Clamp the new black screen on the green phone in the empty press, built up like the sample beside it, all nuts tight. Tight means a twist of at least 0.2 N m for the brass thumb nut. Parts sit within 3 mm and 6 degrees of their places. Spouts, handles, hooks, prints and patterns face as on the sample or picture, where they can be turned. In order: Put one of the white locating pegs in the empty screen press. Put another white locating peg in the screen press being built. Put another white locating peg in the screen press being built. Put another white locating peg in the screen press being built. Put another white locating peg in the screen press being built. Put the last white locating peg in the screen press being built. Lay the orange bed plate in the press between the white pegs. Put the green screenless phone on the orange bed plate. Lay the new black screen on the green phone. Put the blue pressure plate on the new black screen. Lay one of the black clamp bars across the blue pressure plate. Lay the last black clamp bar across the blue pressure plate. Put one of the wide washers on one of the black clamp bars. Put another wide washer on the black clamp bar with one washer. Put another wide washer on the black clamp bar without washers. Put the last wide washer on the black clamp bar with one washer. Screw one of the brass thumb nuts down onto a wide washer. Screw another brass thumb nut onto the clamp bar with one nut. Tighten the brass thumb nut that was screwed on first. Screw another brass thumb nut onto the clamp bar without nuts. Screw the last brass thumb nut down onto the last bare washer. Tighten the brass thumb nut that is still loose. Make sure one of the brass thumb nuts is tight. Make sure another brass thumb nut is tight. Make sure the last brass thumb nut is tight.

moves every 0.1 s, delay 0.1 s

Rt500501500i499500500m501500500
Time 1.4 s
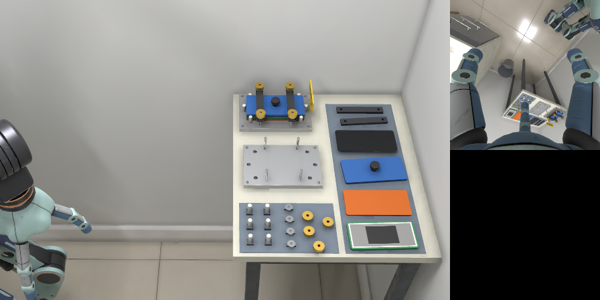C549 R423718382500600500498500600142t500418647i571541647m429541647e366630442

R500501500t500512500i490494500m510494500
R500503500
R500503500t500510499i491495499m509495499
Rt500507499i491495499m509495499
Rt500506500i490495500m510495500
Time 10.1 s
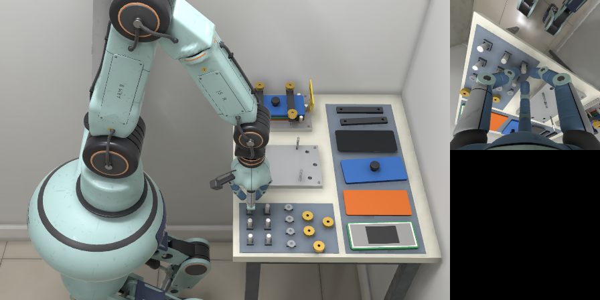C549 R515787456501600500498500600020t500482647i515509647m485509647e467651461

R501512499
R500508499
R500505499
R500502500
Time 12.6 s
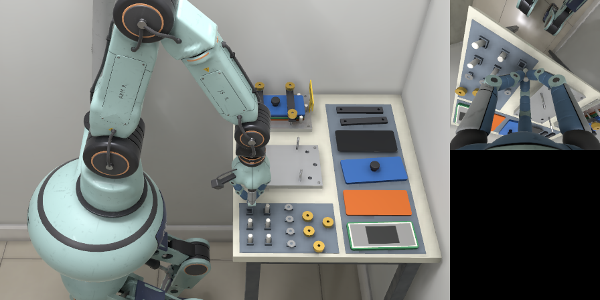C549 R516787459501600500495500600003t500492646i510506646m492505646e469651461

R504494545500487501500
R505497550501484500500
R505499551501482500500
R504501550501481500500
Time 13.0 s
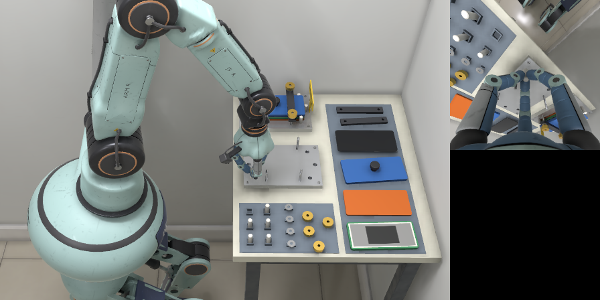C549 R518784478500600499474501597003t500492646i510506646m492505646e468651463

R504502548501482500500
R504503541501486500500
R503505532501490500500
R502507519501494500500
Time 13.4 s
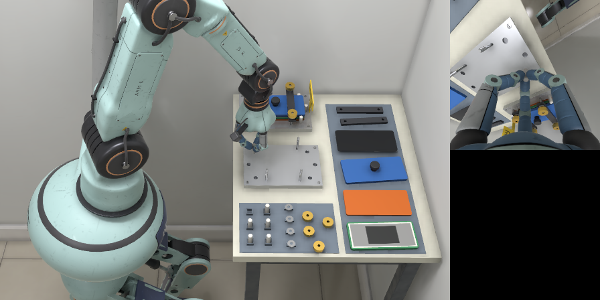C549 R519785497501600499453501588003t500492646i510506646m492505646e474653468

R501508508501497500500
R500506502
hold
hold
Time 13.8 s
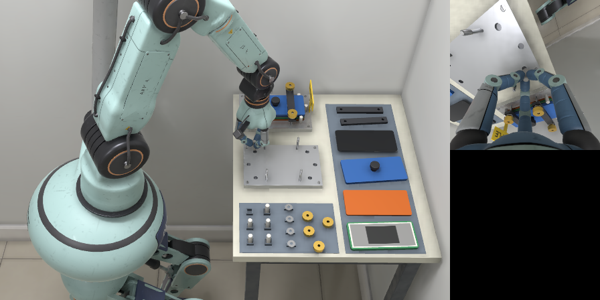C549 R520788501500600500449500586003t500492646i510506646m492505646e477655471

Rt500521486m529485476
hold
hold
hold
R502502500
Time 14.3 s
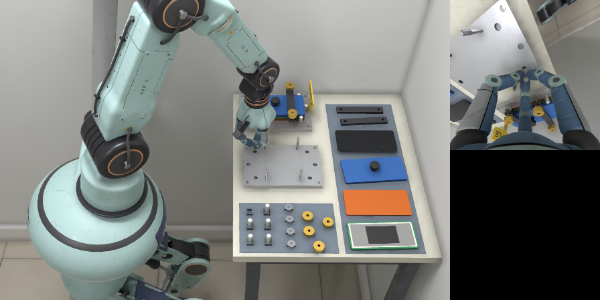C549 R520788501501600500449500586003t500492646i510506646m492505646e477655471

R503505499
R502505499
R500504500
R500504500
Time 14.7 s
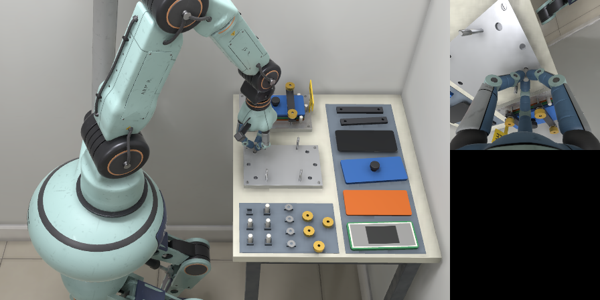C549 R521790501500600500449500586003t500492646i510506646m492505646e479655472

R500504500
hold
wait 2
R500502500
R500504500
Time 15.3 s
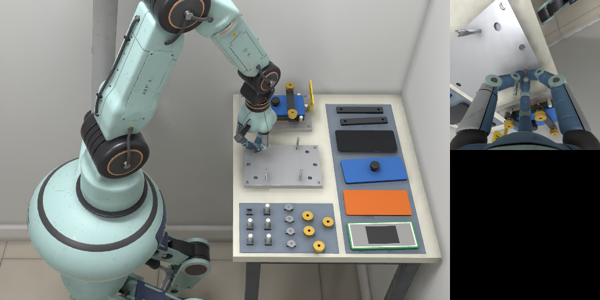C549 R521791501501600500449500586003t500492646i510506646m492505646e480656473

R501506500
R501507500
R500507500
R500508500
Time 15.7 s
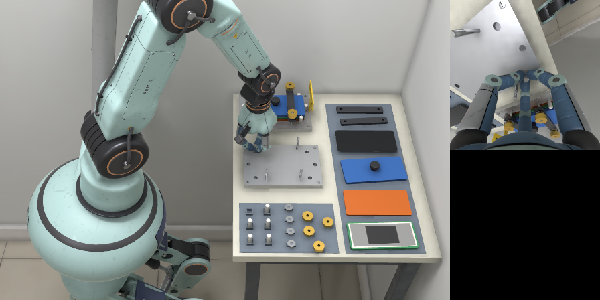C549 R521792501500600500449500586003t500492646i510506646m492505646e481657473

R500507500
hold
R500505500t500522486i472484478m528483477
R500504500
R500502500
R500500500
R501499500
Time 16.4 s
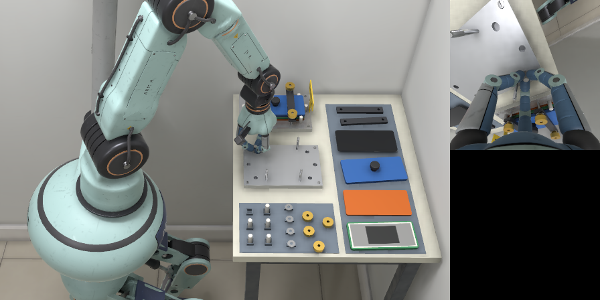C549 R521793501501600500449500586003t500492646i510506646m492505646e481657473

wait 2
Rt500517489i478487484m522487483
Rt500506497i492495496m508495496
R500499500t500499500i501500500m499500500
Rt500497500i502501500m497501500
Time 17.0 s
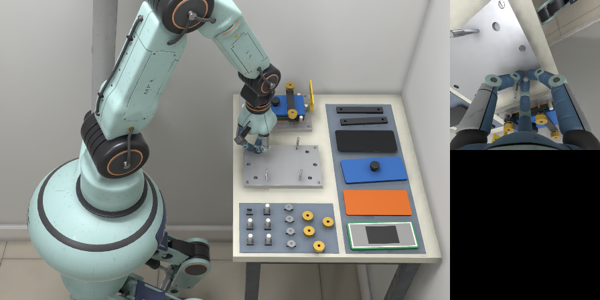C549 R521793501500600500449500586004t500491646i510506646m492505646e481657473

Rt500496499i504502499m496502499
Rt500493500i505503500m494504500
Ri505503500m495503500
Ri502501501
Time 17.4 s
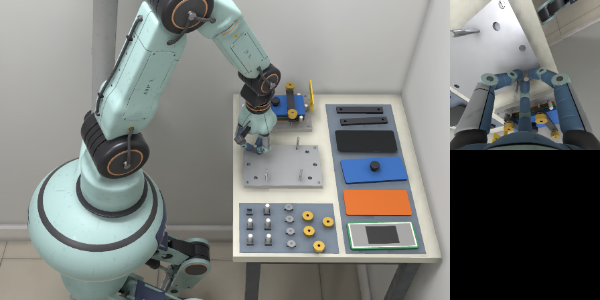C549 R521792501501600500449500586014t500486646i514508646m488507646e481657473

hold
hold
R500497500
R500489500i499500500
R500479500
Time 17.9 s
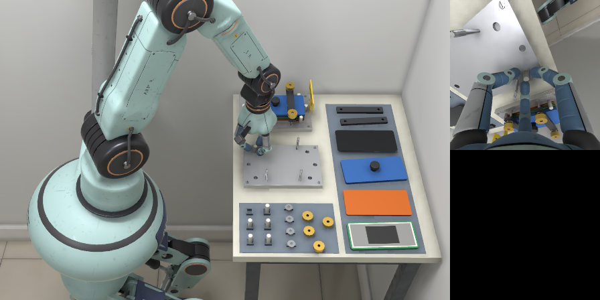C549 R521792501500600500449500586020t500482646i516509647m484509646e481656473

R499466499
R499454497
R499448494
R499447490
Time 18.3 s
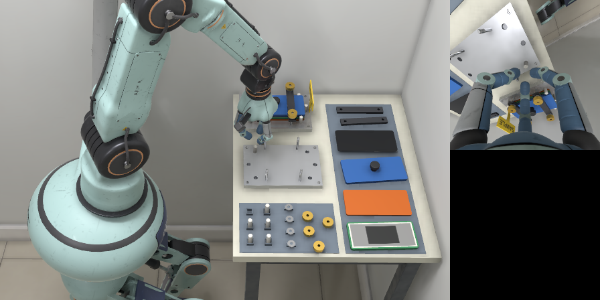C549 R521781500501600500449500586020t500482646i515509647m484509646e470652467

R498451483
R497458474
R497474464
R496489456
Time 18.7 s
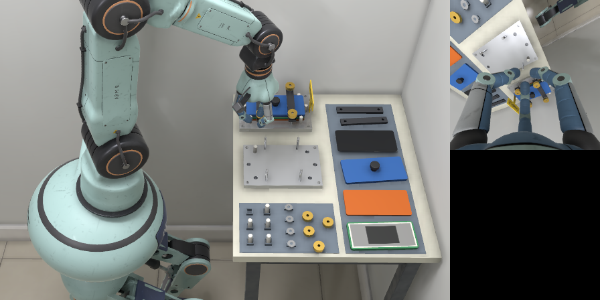C549 R520757493501600501449500586020t500482646i515509647m484509646e453648458

R496498451499499501500
R495500446
R495501445499500500500
R495502446
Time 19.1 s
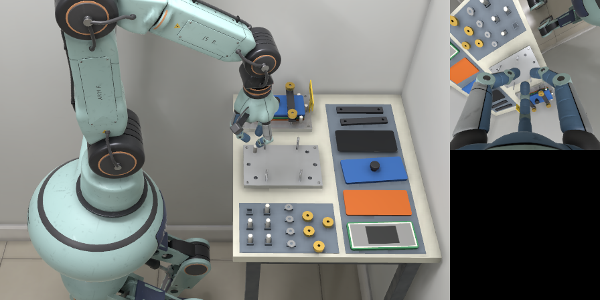C549 R518754475500600501448499586020t500482646i515509647m484509646e443647459

R496509452
R497520459
R498536469
R499548479
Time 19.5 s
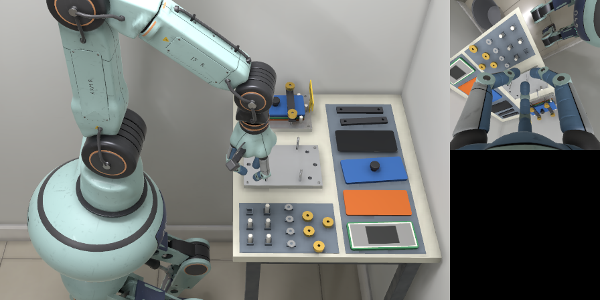C549 R516758451500600501449499586020t500482646i515509647m484509646e444647464

R500552488
R500550493
R500540497
R500527499
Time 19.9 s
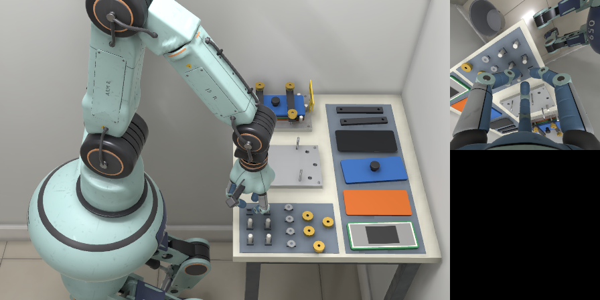C549 R516776445500600501449500586020t500482646i515509647m484509646e461649461

R499514500
hold
hold
hold
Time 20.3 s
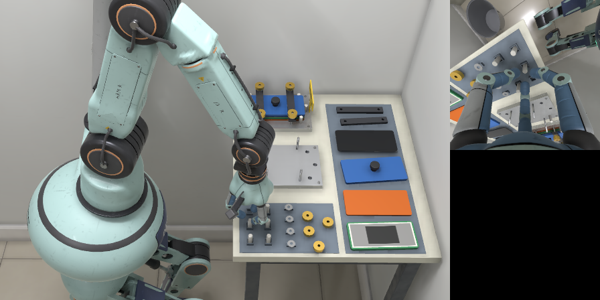C549 R515786445500600500449500586020t500482646i515509647m484509646e468651459

hold
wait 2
R501508500
R501515500
R501516500
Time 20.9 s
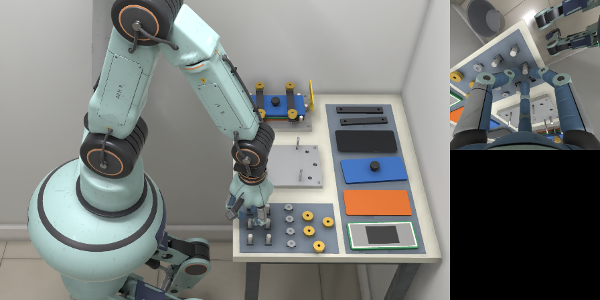C549 R516788445500600500449500586020t500482646i515509647m484509646e470651459

R500512500
R499506500
hold
hold
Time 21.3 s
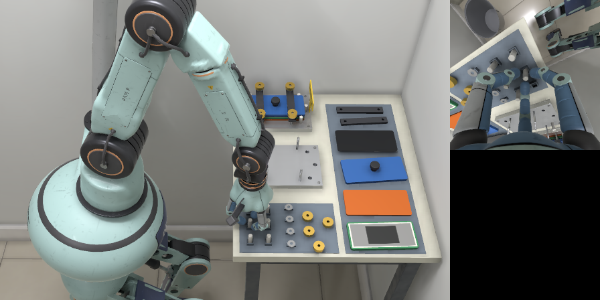C549 R516792445500600500449500586020t500482646i515509647m484509646e475653457

R500493500
R500485500
R499483499
R498486499
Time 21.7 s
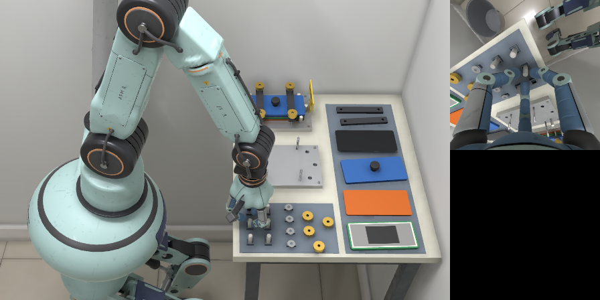C549 R515788445500600500449500586020t500482646i515509647m484509646e471652458

R499495499
R500503499
R500504499
hold
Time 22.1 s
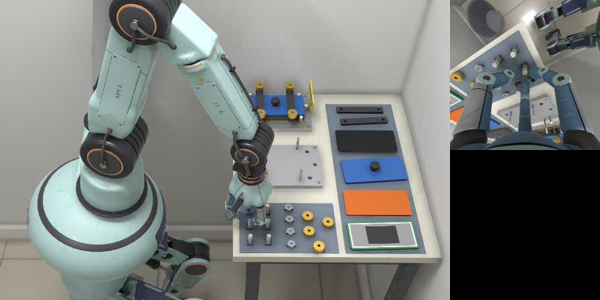C549 R515787444500600500449500586020t500482646i515509647m484509646e469651459

hold
hold
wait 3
R501508501
R502515503
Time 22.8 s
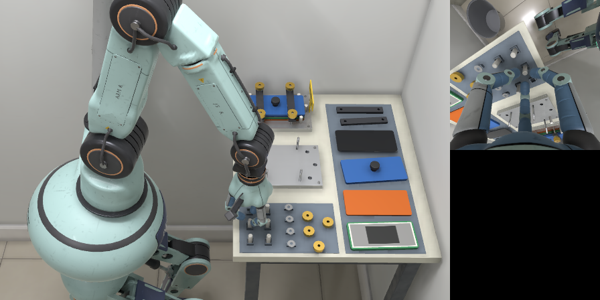C549 R515787444501600500449500586020t500482646i515509647m484509646e469651459

R501516503
R500512501
R500507500
hold
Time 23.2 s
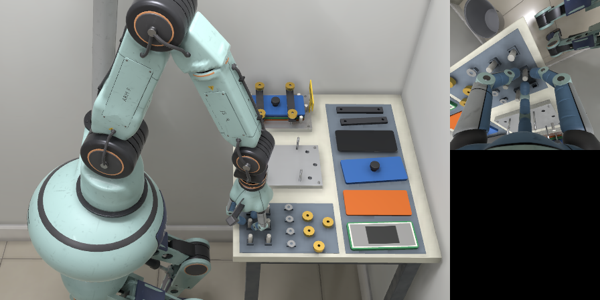C549 R515793445500600500449500586020t500482646i515509647m484509646e475653457

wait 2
Rt500504500i495497500m504498500
hold
Rt500504500m504498500
Rt500504500i495497499m504498500
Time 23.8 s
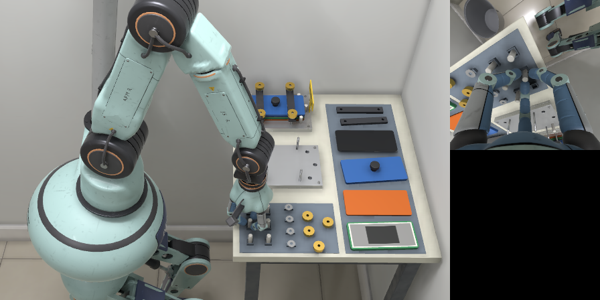C549 R516793445500600500449500586014t500485646i512507647m487508646e476654457

Rt500504500i495497500m504498500
Rt500504500m504497500
Rt500501500i498499499m501499499
Rt500509495i487492491m512493492
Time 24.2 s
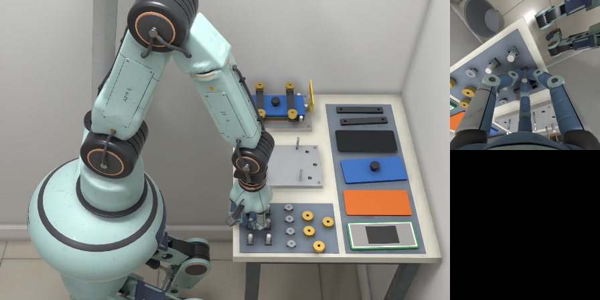C549 R516793445500600500449500586007t500488647i509506648m490506647e476654457

Rt500518489i477486482m522487483
Rt500520487i475485480m524486481
Rt500516490i480488485m520489486
Rt500515491m519489487
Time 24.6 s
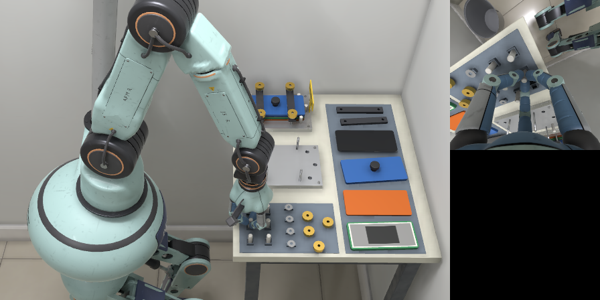C549 R515793445500600500449500586004t500489646i507505646m491505645e476654457

hold
Ri480487485
hold
R500496500
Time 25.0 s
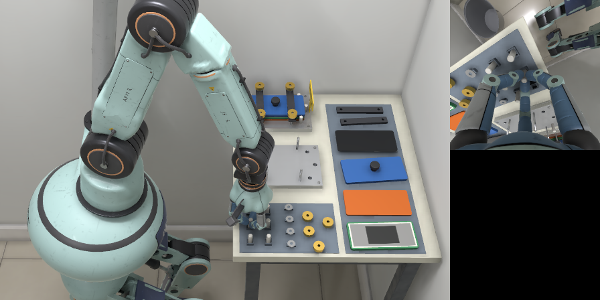C549 R515793445500600500449500586004t500489646i507505646m491505646e476654457

R500489501
R500484507
R500483518500501500500
R500487530500503500500
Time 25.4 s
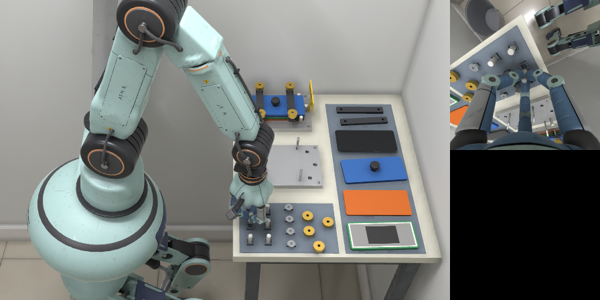C549 R516788447501600500449500586004t500489646i508505646m491505645e471652459

R500491541500504500500
R500495547500505500500t500517490i479486484m520488486
R500498549501506501500t500519488i477485481m523486483
R501500550501506501500t500521487i474484478m525485480
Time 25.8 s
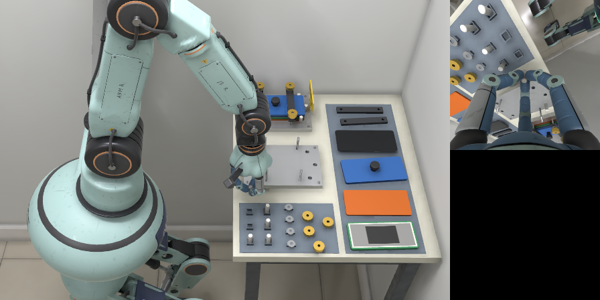C549 R516785465501600499455501589004t500489646i508505646m491505645e466650461

R501501550501506500500t500522486i473483477m526484479
R501503545501505500500
R500504536501504500500
R500506525501503500500
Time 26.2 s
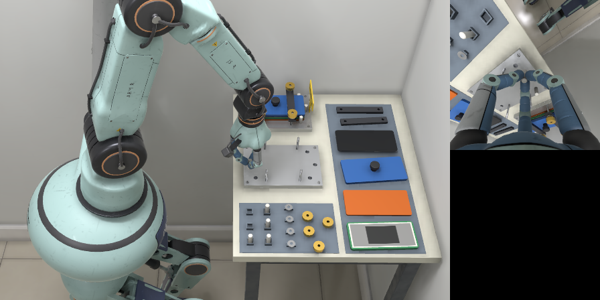C549 R516785485500600499462501592003t500489646i507505646m492505645e469651464

R500508513501502500500t500520488i476484480m524486482
R500507505t500516491i481487485m518489487
R500504501
R500501500501500500500
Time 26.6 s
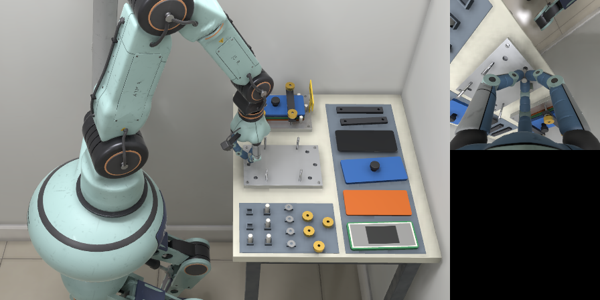C549 R516788490500600499464501593004t500489646i508505646m491505645e473653467

hold
hold
hold
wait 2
R500503500
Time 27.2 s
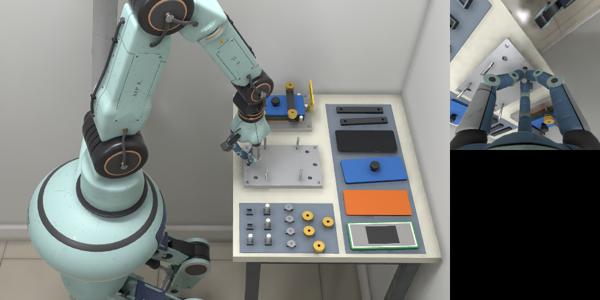C549 R516788490500600500464500593004t500489646i508505646m491505645e473653467

R499505500
R499506500
R500505500
R500504500
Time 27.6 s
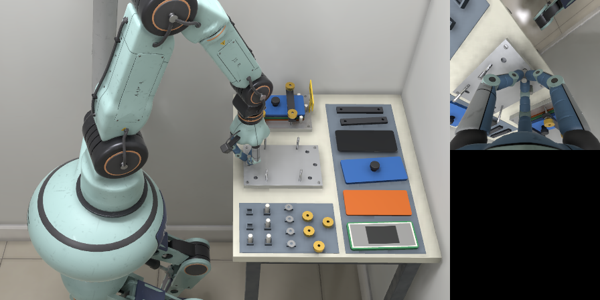C549 R516790490500600500464500593004t500489646i508505646m491505645e475653468

R500503500
R500502500
Rt500517490i480486484m519488487
Rt500520488i477485481m522487484
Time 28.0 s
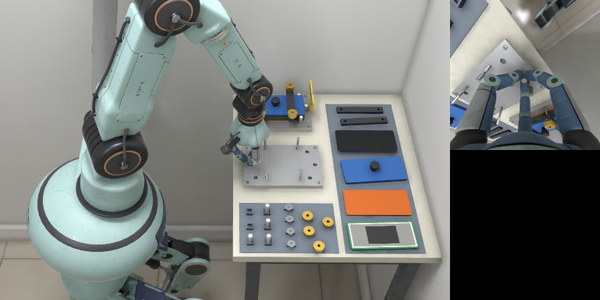C549 R516791490500600500464500593004t500489646i508505646m491505645e476654468

Rt500522486i475483478m525485481
Rt500523485i474483477m526485480
R500503500
R499506500
R499507500
R499508500
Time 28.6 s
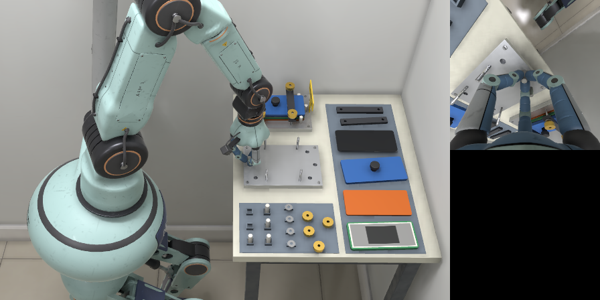C549 R516792490500600500464500593003t500490645i507505646m492505645e476654469

R499508500
R499507500
R499505499
hold
